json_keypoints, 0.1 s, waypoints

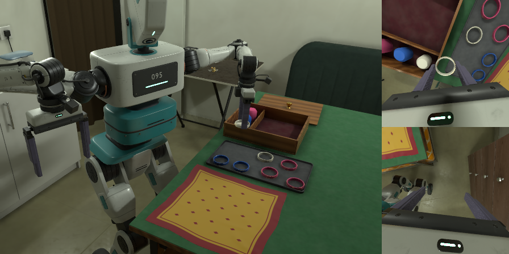R 277 -426 228, 0 0 -100, 0 -100 0, 128. L 289 349 105, 1 -1 -100, 77 -64 1, 64. Base. Camera 1089 -714 766, -64 61 -47, 68 74 3
{"right": {"points": [276.8, -425.7, 348.1, 276.7, -351.5, 228.3, 276.8, -499.5, 228.0]}, "left": {"points": [288.1, 349.9, 225.1, 321.6, 322.1, 105.7, 257.3, 375.6, 104.5]}, "base": [0.0, 0.0, 0.000]}

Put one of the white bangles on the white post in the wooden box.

{"right": {"points": [276.8, -425.7, 348.1, 276.7, -351.7, 228.1, 276.8, -499.7, 228.0]}, "left": {"points": [254.7, 383.9, 220.2, 289.2, 362.3, 100.4, 221.1, 405.2, 100.0]}}
